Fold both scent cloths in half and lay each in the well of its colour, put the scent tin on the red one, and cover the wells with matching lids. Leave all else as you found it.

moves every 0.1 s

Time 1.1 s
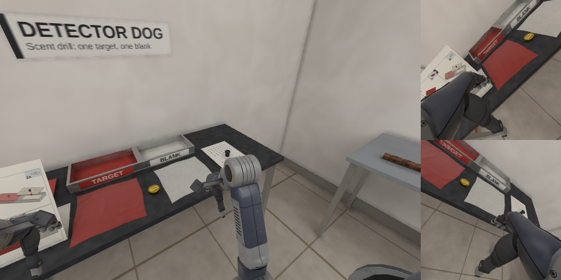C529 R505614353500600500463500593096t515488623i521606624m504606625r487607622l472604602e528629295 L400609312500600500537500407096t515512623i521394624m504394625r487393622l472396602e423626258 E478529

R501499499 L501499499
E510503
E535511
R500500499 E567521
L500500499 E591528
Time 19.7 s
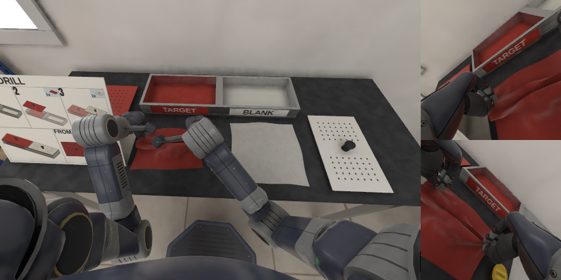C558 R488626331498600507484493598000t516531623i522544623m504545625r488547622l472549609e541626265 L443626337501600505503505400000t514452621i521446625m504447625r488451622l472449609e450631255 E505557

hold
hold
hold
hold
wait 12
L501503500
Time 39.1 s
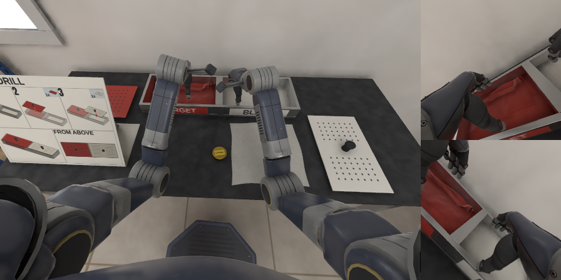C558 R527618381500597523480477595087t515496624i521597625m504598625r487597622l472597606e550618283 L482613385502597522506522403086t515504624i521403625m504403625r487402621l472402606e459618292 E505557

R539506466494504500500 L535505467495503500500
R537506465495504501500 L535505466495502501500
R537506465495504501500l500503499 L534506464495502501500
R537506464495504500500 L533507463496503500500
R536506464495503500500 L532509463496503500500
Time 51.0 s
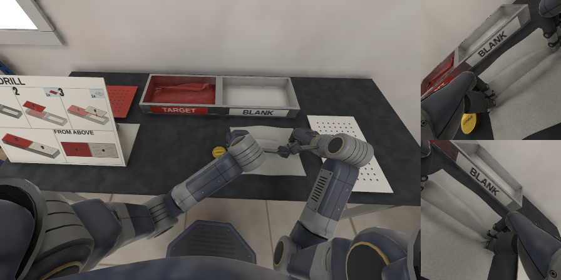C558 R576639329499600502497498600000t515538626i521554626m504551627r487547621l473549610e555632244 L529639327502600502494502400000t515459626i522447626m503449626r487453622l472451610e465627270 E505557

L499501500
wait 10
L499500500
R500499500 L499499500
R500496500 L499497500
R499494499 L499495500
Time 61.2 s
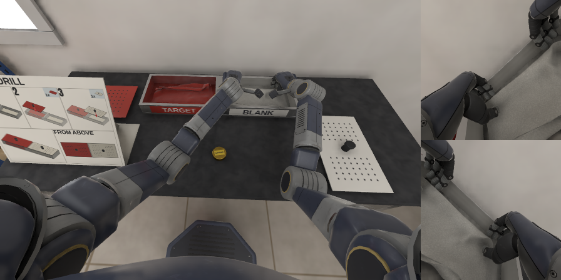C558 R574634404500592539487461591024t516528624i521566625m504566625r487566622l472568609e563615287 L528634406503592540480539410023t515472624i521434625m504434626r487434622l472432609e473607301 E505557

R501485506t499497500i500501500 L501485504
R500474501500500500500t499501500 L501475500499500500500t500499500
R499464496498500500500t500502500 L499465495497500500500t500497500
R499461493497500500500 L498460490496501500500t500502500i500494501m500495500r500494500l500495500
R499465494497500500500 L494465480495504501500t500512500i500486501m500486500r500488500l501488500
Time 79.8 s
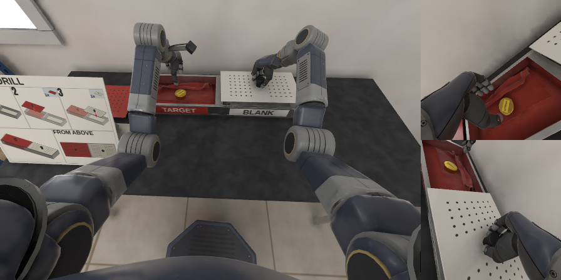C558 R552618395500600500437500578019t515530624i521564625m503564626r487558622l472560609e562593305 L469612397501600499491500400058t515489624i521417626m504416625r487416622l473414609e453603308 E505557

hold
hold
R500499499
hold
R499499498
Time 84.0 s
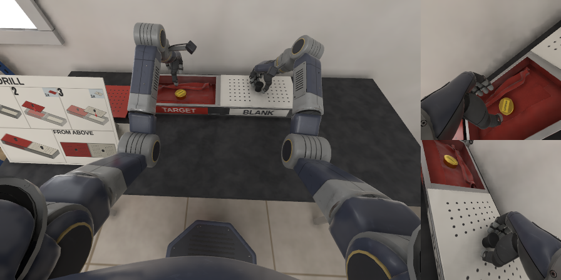C558 R552622394502600503438499579040t515519624i521574625m504574625r487575622l472577610e561598302 L469612397501600500491500400058t515489624i521417626m504416625r487416622l473414609e453603308 E505557

R499469498
R499462498t500499500i500501500m500501500l500501500 L499498498t500498500i500501500m500502500r500502500l500501500
R495465497500499500500t500497500i500503500m500503500r500502500l500503500 L494490494505501500500t500495500i500505500m500505500r500505500l500505500
R489473494499497501500i500503500 L486479489511502498500m500505500
R484483491499495501500 L481471486514503497500t499500500i500501500m500501500r500504500l500504500
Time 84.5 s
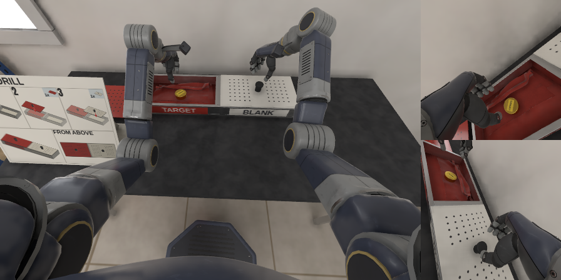C558 R548605393501600503436498577045t515517624i521577625m504577625r487577622l472579610e561591306 L465606395503599510489511401049t515485624i521421626m504421625r487421622l473419609e451606305 E505557

R482491489499495501500 L479467484516504497500t500495500i500502500m500502500
R482497489498495501500 L478467483517504496500t500501500i500501500m500501500
R482498490498495501500 L478468484517504496500t500494499i500505499m500503499
R483498490498495501500 L479467485517504496500t499500500i500501500m500501500
R482498490499495501500 L479468484517504497500
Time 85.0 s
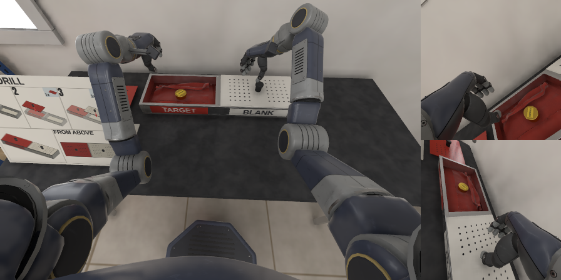C558 R539603388499600500429500570046t515517624i521577625m504577625r487577622l472579610e558592306 L453587388512590541484543411044t515483624i521424625m504423625r487422622l473420609e446613298 E505557

R482498490499495501500 L479468484517504497500t500502500
R483498490498495501500 L479468484517504496500
R483498490498494501500 L479468485517504496500
R483497490499494501500 L478468485517504496500
R483497490499495501500 L478469485517504497500
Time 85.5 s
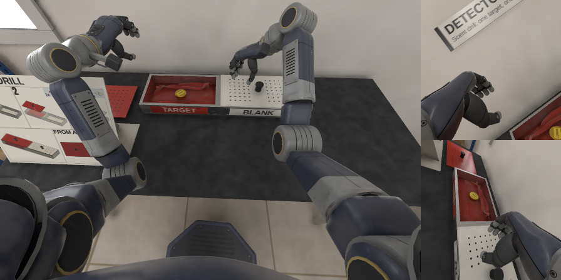C558 R529602383498600497422500562046t515517624i521577625m504577625r487577622l472579610e554592306 L442569381521571567482570431046t515484624i521423626m504423625r487422622l473420609e442616294 E505557

R482498490498495502500 L479468484517504497500
R484498491499495502500 L481471486515504496500
R487498492499496501500 L483475488513503497500
R491499494 L490484492508502498500
R497499497500499500500 L497493496503501499500
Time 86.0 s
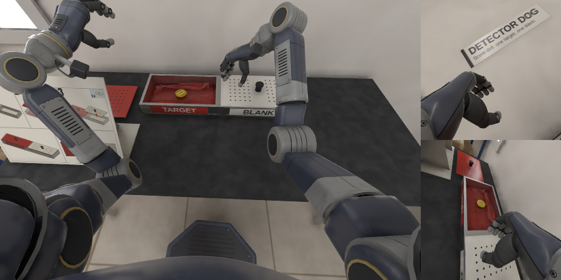C558 R522602379497600495418500557046t515517624i521577625m504577625r487577622l472579610e551593306 L434557376528554579482584449046t515484624i521423626m504423625r487422622l473420609e438617293 E505557

hold
hold
L501499499
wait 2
R502499498 L501499499
L502499499
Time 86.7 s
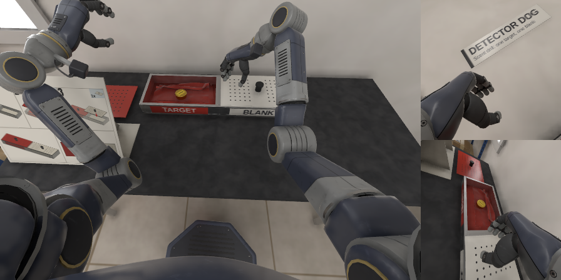C558 R522602379497600495418500557046t515517624i521577625m504577625r487577622l472579610e551593306 L433556376528554579482584449046t515484624i521423626m504423625r487422622l473420609e438616293 E505557

hold
hold
hold
B501501501
B504508506
B509518513
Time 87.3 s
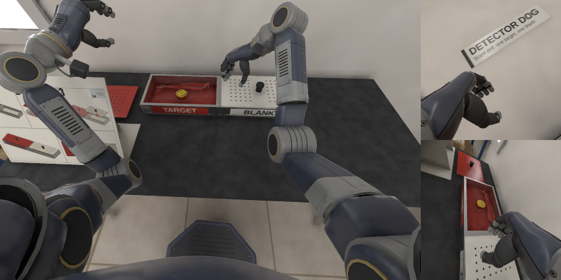C558 R522602379497600495418500557046t515517624i521577625m504577625r487577622l472579610e550593307 L434556376528554579482584449046t515484624i521423626m504423625r487422622l473420609e436617293 E505557

B514529522
B518539529
B522548535
B525554539
B526557542
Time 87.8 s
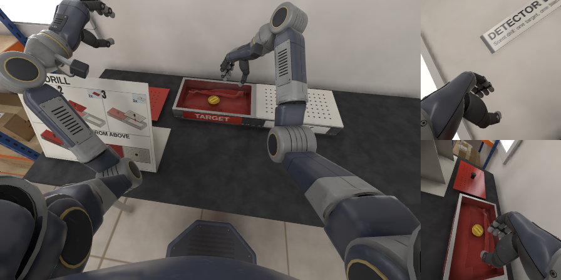C558 R522602379497600495418500557046t515517624i521577625m504577625r487577622l472579610e551593306 L433556376528554579482584449046t515484624i521423626m504423625r487422622l473420609e437616293 E505557

B526557543
B525556542
B523552539
R501499498 B521545534
B518537528
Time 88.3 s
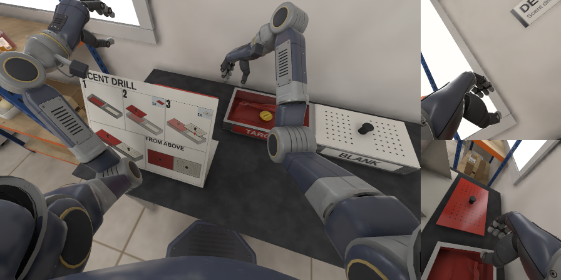C558 R522602379497600495418500557046t515517624i521577625m504577625r487577622l472579610e553593305 L434557375528554579482584449046t515484624i521423626m504423625r487422622l473420609e439616292 E505557

B513527520
B508516512
hold
hold
hold
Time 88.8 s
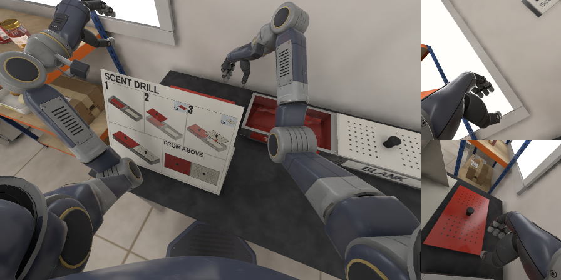C558 R523602379497600495418500557046t515517624i521577625m504577625r487577622l472579610e553593305 L435556375528554579482584449046t515484624i521423626m504423625r487422622l473420609e439616292 E505557

hold
hold
hold
hold
hold
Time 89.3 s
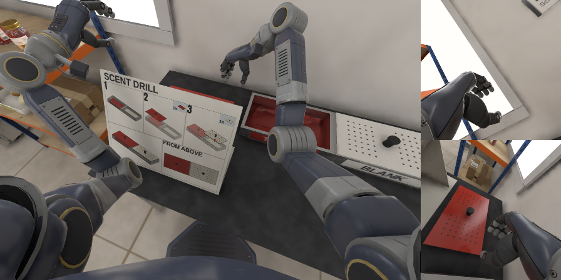C558 R522602379497600495418500557046t515517624i521577625m504577625r487577622l472579610e552593306 L434557376528554579482584449046t515484624i521423626m504423625r487422622l473420609e438616293 E505557

hold
hold
hold
R500498500
R499494501502499500500e504497502
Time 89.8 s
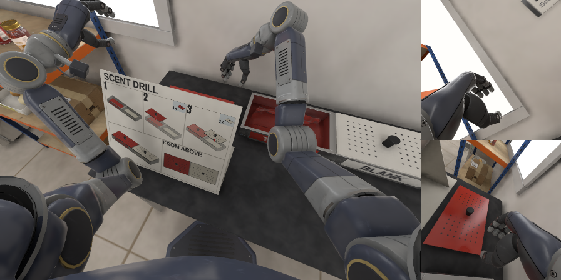C558 R522601380497600496417500556046t515517624i521577625m504577625r487577622l472579610e551592306 L434556376528554579482584449046t515484624i521423626m504423625r487422622l473420609e438616293 E505557

R497490502504499500500e508496503
R496487503504499500500e511494502
R494485503505498501500e514491504
R493485503505498501500e517490504
R493485503505497500500e519488505
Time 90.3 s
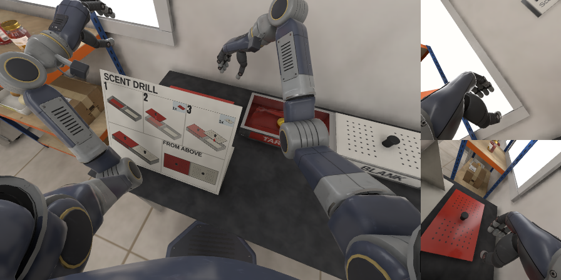C558 R518594382497600504416495553046t515517624i521577625m504577625r487577622l472579610e558589308 L434557376528554579482584449046t515484624i521423626m504423625r487422622l473420609e438617293 E505557

R493487502505497500500e521487505
R494490500503498501500e523486503
R495494499502498501500e524484503
R497498497e525484502
R499503496499499500500e524484500
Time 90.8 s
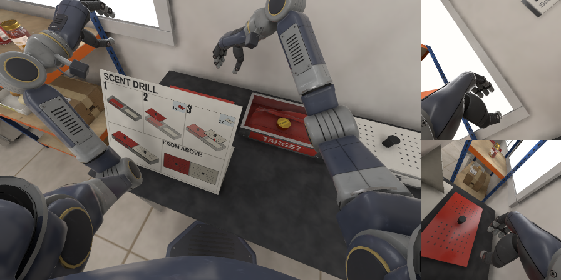C558 R515591383496600508414493550046t515517624i521577625m504577625r487577622l472579610e571581309 L434556376528554579482584449046t515484624i521423626m504423625r487422622l473420609e438617293 E505557

R502507496497500500500e523483499
R505510495496501500500e523484497
R508512495496502501500e521486497
R509513495495503501500e519486496
R510513495495503500500e515487497
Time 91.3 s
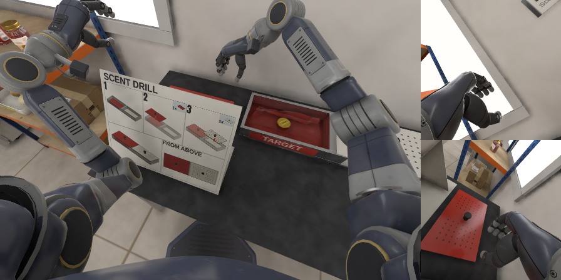C558 R519598380497600500415497553046t515517624i521577625m504577625r487577622l472579610e583573308 L434556376528554579482584449046t515484624i521423626m504423625r487422622l473420609e438617293 E505557

R510511496496503500500e512490497
R509509497497503500500e510491497
R507507497497502500500e506494498
R504503498
hold
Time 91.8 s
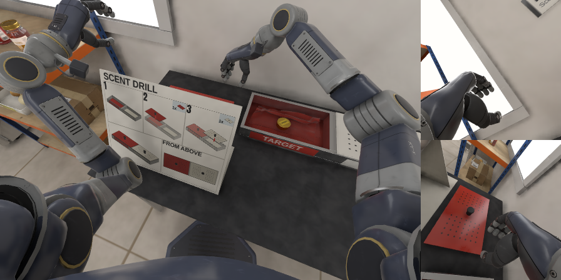C558 R522602379497600495417500556046t515517624i521577625m504577625r487577622l472579610e588569306 L434556376528554579482584449046t515484624i521423626m504423625r487422622l473420609e438616293 E505557

hold
hold
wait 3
R489504499500502500500
R477509500501503499500
R467513501502503499500
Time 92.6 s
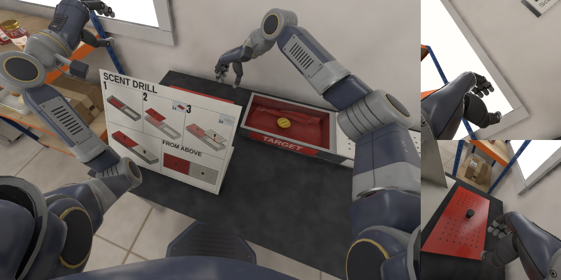C558 R515604380497600496419500559046t515517624i521577625m504577625r487577622l472579610e585569307 L434556376528554579482584449046t515484624i521423626m504423625r487422622l473420609e438616293 E505557

R461516502502504499500e477502509
R457519501501504499500e473502509
R456520500501503499500e470504508
R457521499501503499500e467505508
R459519500502503500500e468505506
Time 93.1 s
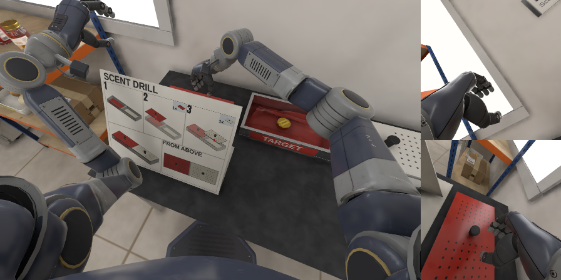C558 R492615381499600498423501564046t515517624i521577625m504577625r487577622l472579610e571571312 L434556376528554579482584449046t515484624i521423626m504423625r487422622l473420609e438617293 E505557

R465516499502503500500e471503505
R473513499
R485506499
hold
hold
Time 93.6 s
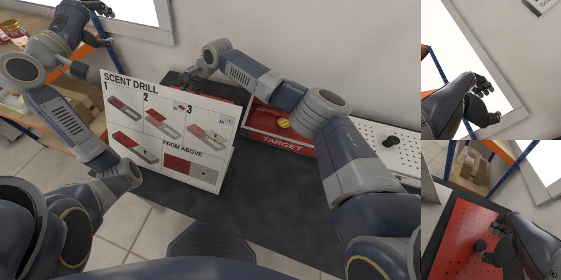C558 R482620381499600499424500565046t515517624i521577625m504577625r487577622l472579610e561572313 L434557376528554579482584449046t515484624i521423626m504423625r487422622l473420609e438617293 E505557

R502499499
R501501499
R501511499
R502521499
R502525499
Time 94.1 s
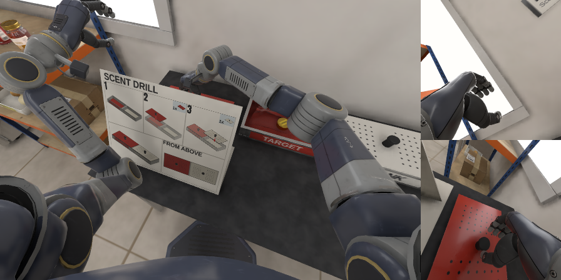C558 R482627381499600499424500565046t515517624i521577625m504577625r487577622l472579610e561575313 L434557376528554579482584449046t515484624i521423626m504423625r487422622l473420609e438617293 E505557

R502525499
R501523498
R501519498
R501511499
hold
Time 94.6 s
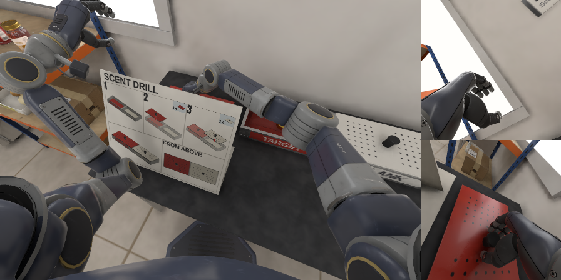C558 R482636381499600499424500565045t515517624i521577625m504577625r487577622l472579610e559581311 L434556376528554579482584449046t515484624i521423626m504423625r487422622l473420609e438617293 E505557

hold
Rt500505500i500496500m500496500r500495500l501497500
Rt500506500i500495500m500495500r500494500l501496500
Ri500495500m500495500r500494500
Rt500504500i500495500m500495500r500494500l500497500
Rt500504500i500495500m500495500r500494500l500497500
